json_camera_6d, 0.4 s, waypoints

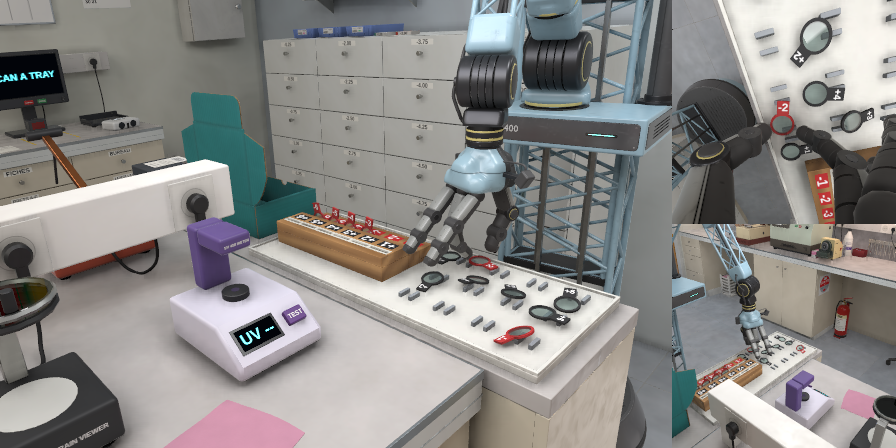R 252 35 939, 5 94 34, -89 19 -41, 33, tips 0 -29 176, 30 125 157, 0 27 178, -30 124 157. Camera 430, -5 -94 -35
{"arm": {"position": [0.252, 0.035, 0.939], "rotation": [0.446, 0.287, -0.847, -0.894, 0.193, -0.405], "gripper": 0.033, "thumb": [0.000, -0.029, 0.176], "index": [0.030, 0.125, 0.157], "middle": [0.000, 0.027, 0.178], "ring": [-0.030, 0.124, 0.157]}}

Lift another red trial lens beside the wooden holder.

{"arm": {"position": [0.253, 0.045, 0.942], "rotation": [0.446, 0.280, -0.850, -0.893, 0.195, -0.405], "gripper": 0.033, "thumb": [0.000, -0.029, 0.176], "index": [0.030, 0.124, 0.157], "middle": [0.000, 0.027, 0.178], "ring": [-0.030, 0.124, 0.157]}}
